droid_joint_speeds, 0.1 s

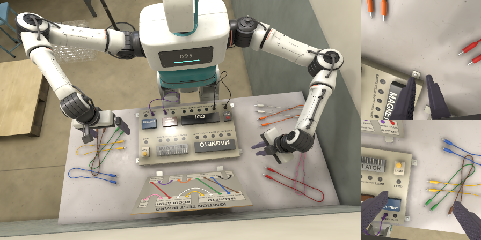R joints -17 128 23 113 -55 79 -147, 383 -333 259, 0 0 -100, 0 -100 0, 128. L joints 92 56 -97 89 107 -83 -32, 471 277 108, -12 -25 -96, 88 43 -22, 21. Torso joints 336. Base. Camera 653 -1 1017, -37 -6 -93, 6 99 -9

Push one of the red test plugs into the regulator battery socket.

[0.01, 0.01, 0.01, 0.00, 0.01, 0.01, 0.00, 0.00, -0.04, -0.33, -0.03, -0.55, -0.29, -0.04, -1.46, 0.83, -0.004, 0.000, 0.000, 0.00]
